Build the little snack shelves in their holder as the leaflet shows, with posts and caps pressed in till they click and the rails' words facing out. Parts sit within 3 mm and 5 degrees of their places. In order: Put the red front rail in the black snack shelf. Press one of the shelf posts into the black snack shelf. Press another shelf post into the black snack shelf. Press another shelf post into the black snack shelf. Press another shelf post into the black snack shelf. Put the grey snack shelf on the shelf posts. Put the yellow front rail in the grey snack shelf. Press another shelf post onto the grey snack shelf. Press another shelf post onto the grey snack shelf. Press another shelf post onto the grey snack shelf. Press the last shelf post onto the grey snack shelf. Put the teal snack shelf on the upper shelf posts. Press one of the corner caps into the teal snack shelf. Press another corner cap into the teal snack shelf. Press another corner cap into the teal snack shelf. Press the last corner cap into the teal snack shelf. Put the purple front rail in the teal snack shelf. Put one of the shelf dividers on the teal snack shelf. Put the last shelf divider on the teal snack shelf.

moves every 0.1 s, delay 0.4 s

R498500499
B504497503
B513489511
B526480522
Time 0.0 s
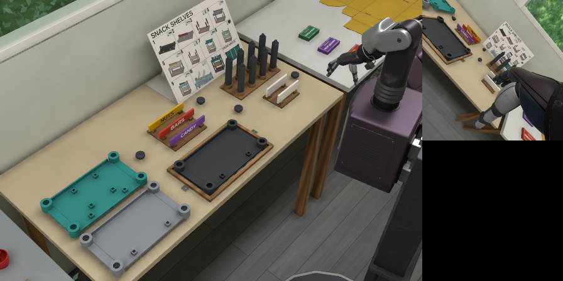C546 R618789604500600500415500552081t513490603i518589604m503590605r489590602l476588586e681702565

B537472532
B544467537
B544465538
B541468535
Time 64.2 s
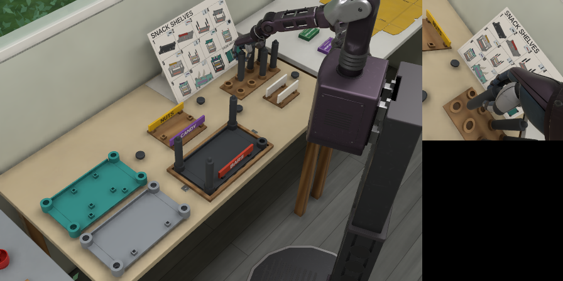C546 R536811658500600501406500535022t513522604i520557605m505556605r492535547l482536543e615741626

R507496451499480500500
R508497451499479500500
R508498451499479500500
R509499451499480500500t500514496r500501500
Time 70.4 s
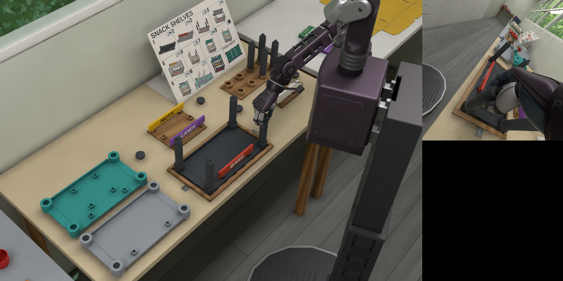C546 R552818583500600498426499432024t511521604i520557605m506558606r492536547l482535543e619742625

Rl500499502
R499496499r500500502l500500501
R499490499l500500501
R499482499
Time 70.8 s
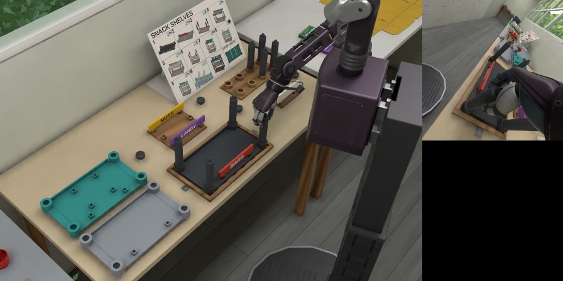C546 R552818583500600499427499432034t512516604i520562605m506563606r492534550l482534546e620742625

R500478498r500500502l500500501
R500479498l500500501
R500485499t501501500r500500502
R499492499l501500501
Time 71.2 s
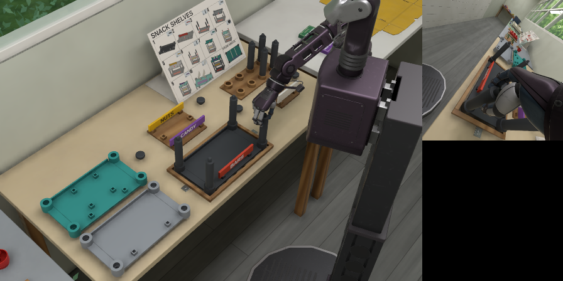C546 R552816583500600499427499432034t512516604i520562605m505563606r492534553l482534548e620740625

R499497499l501499501
Rl501500501
Rl500500501
hold
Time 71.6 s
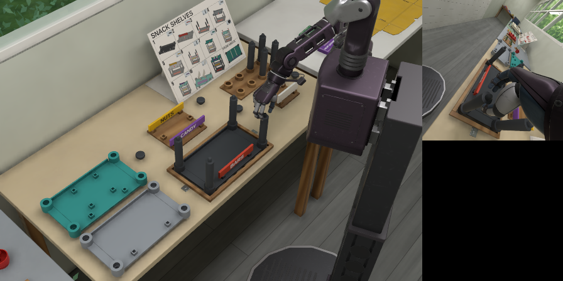C546 R552809583500600499426499432034t512516604i520562605m505563606r492534555l481534549e622737625

Rt500499501i500501501
Rt500493501i499508501m500504500r500500503l500499501
Rt500484501i498515501m499513501r499501522l502496511
Rt500478499i498522499m498521501r497522543l499508532
Rt500480498i498519498m498521500r497544543l495535539
Rt500487498m499515499r499553524l492553524
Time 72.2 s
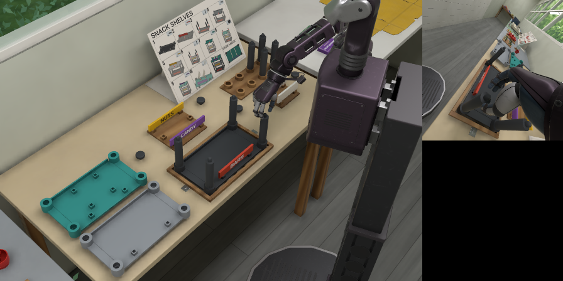C546 R552808583500600499427499432037t513515605i520565606m505563606r492534556l482533550e622737625

Rl493544505
Rm500503499r501517498l499523495
Rr500506498l501510496
R500498499t500511501i500488500m500488499r500491499l502485503
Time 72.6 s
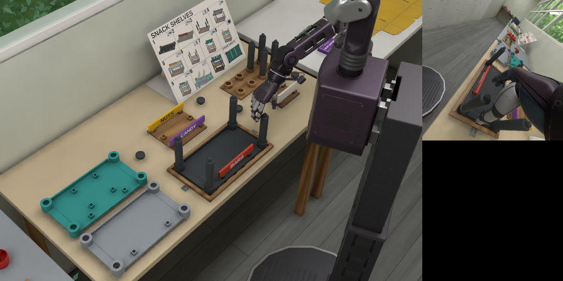C546 R552808583500600499427499432081t513491604i518587605m504587606r489572604l478562592e622737625

R500494499500499500500i500488501m500488500l501482505
R500492499500498500500t500514501i500489500m500488500r500489500l500495502
R499491499500495500500t500512500i500490500m500488500r500488500l500494501
R499493500500494500500t500512500i500489500m500488500r500488500l500495500
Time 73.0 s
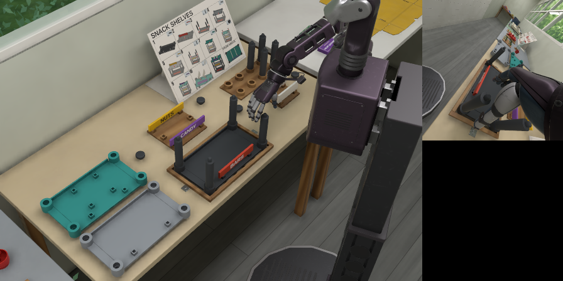C546 R552808583500600498427499432081t513492604i517585605m504587605r490587602l476583588e622737625

R499495500500495500500t500512500i500489500m500488500r500488500l500494500
R500497500t500504500i500499500m500499500r500494500l500498500
R500498499500499499500t501513498i500495499m500497499r500495500l500497500
Rt500503500i500497500m500496500r500497500
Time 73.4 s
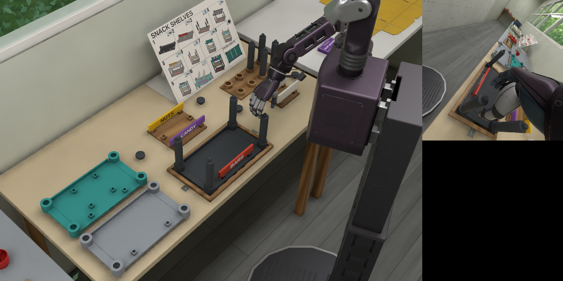C546 R552805583500600498430499428049t513508605i517569606m504570605r490570602l477568592e622736625

Rt500501500i500497500m500499500
Rt500510498i500492499m500496500
Rt500501500i500498500m500499500
Rt500509498i500495499m500496499 B499504498
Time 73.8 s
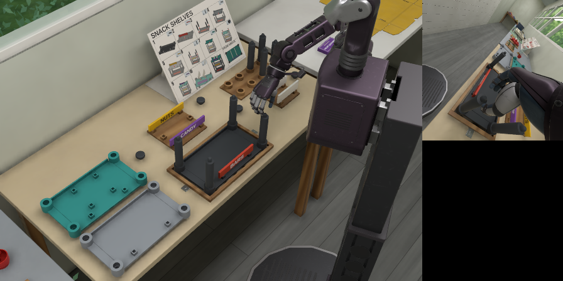C546 R552804583501600498432499427031t513520604i517562605m504564605r490563602l477564592e622735625

Rt500494501i500503500m500499500 B497511495
B496520492
B494528488
B492536485
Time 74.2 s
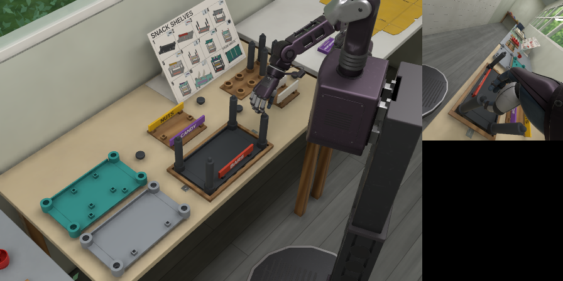C546 R552804583501600498432499427024t513523604i517558605m504561605r490562602l477564592e622735625

B490543482
B490550479
B489556476
B488561474
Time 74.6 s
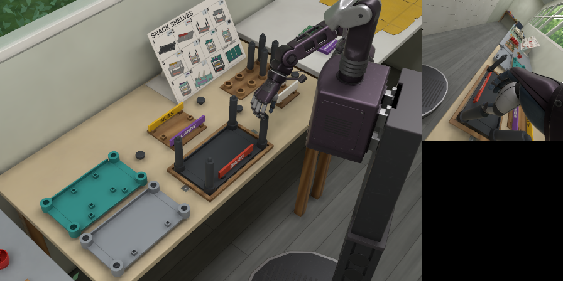C546 R552804574501600498430499429030t513518604i517560605m504561605r490562602l477564592e624736614

R499500498 B486565472
B486569471
B485572469
B485572469
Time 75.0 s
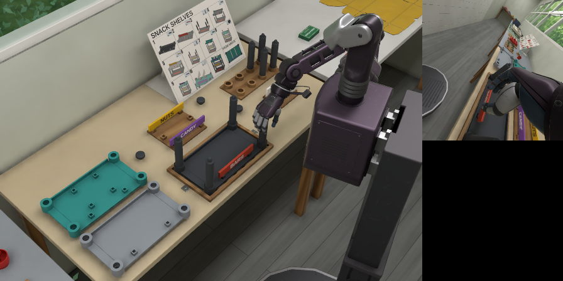C546 R553804554501600498425499434030t513518604i517560605m504561605r490562602l477564592e626736590

B485573468
B486574469
B486573469
B486569471
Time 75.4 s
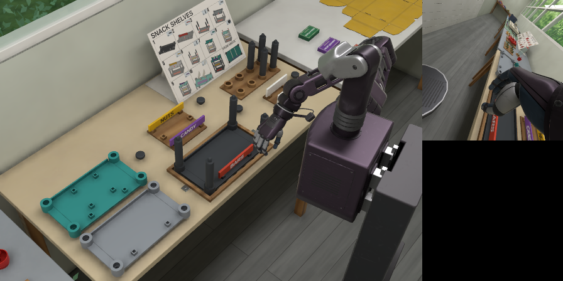C546 R551804529500600498420499440030t513518604i517560605m504561605r490562602l477564592e628735558

B486565472
B487561474
B488556476
B490550479
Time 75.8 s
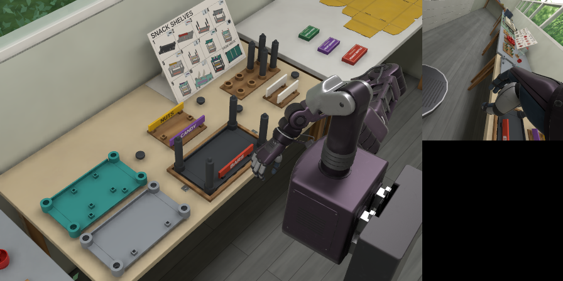C546 R547804504500600498415499448030t513518604i517560605m504561605r490562602l477564592e626735526

B491545481
B492537484
B493529487
B495521491
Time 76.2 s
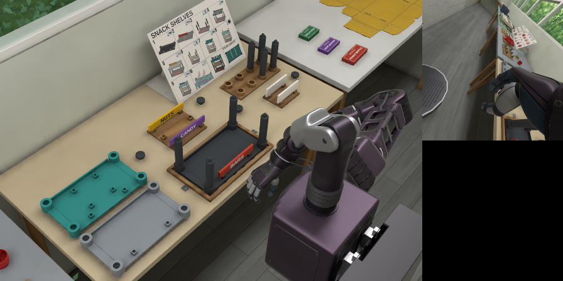C546 R542804484500600498411499454030t513518604i517560605m504561605r490562602l477564592e622735501

B498512495
hold
hold
hold
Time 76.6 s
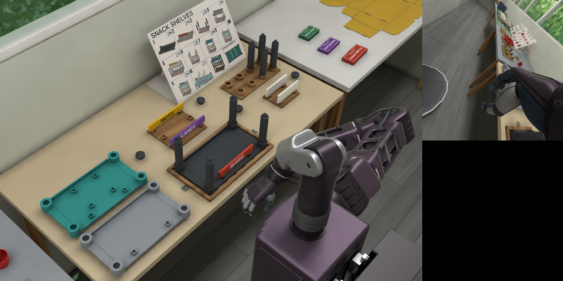C546 R539804473500600498410499457030t513518604i517560605m504561605r490562602l477564592e620735487

hold
hold
hold
hold
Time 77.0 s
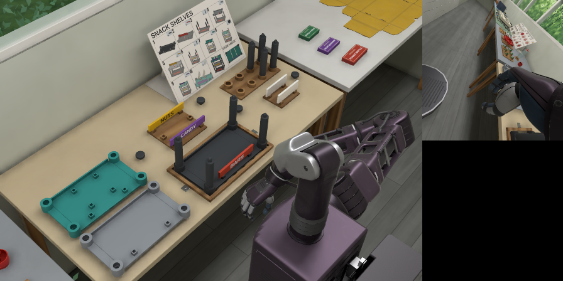C546 R539805473500600498409499458030t513518604i517560605m504561605r490562602l477564592e619735486

hold
hold
R497503500501498500500
R493508502504493501500
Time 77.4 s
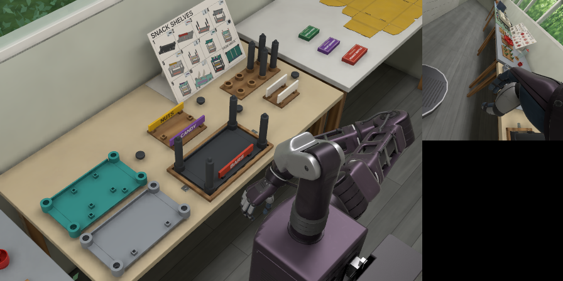C546 R539804473500600498409499458030t513518604i517560605m504561605r490562602l477564592e619735486

R488515505508487501500
R482523507512480502500
R474530508515473503500e469529512
R467534508518467503500e460532513
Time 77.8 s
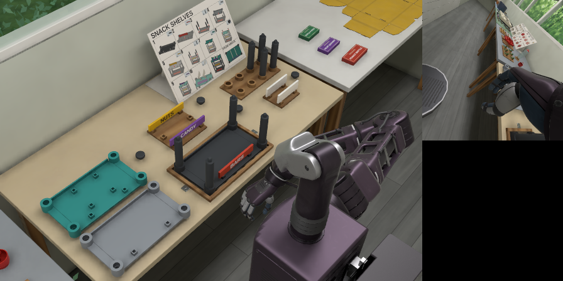C546 R538806473500600500411500454030t513518604i517560605m504561605r490562602l477564592e618737487

R460536508522462502500e451533513
R454536505524456502500e443534510
R448534503526452502500e435530507
R444529501526450501500
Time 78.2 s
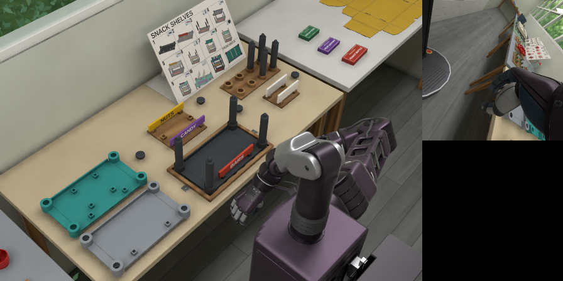C546 R529817477493598517431508428030t513518604i517560605m504561605r490562602l477564592e607748491

R441524498527448500500
R442517496526449499500
R445510494525452498500
R450504494524456497500
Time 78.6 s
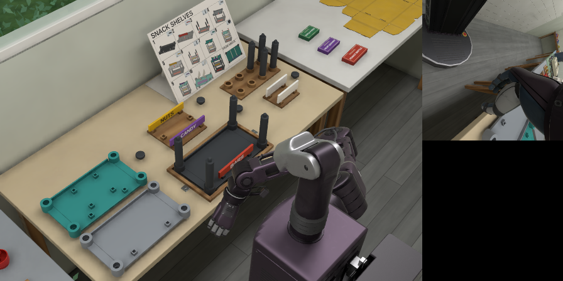C546 R508830480472588538485535408030t513518604i517561605m504561605r490562602l477564592e582760494

R456500493521462496500e450501486
R464497494518469496500e460500486
R473496494513478497500
R483497496508486498500
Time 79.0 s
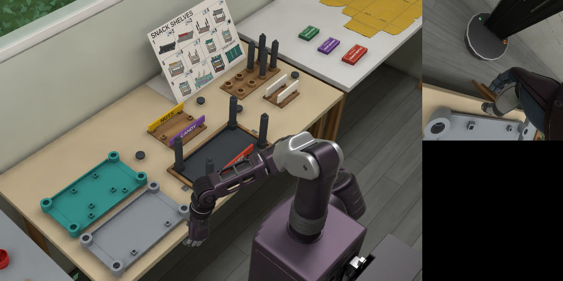C546 R486835479448576539541563434030t513518604i517561605m504561605r490562602l477564592e556763491

R492498497504493499500
hold
hold
hold
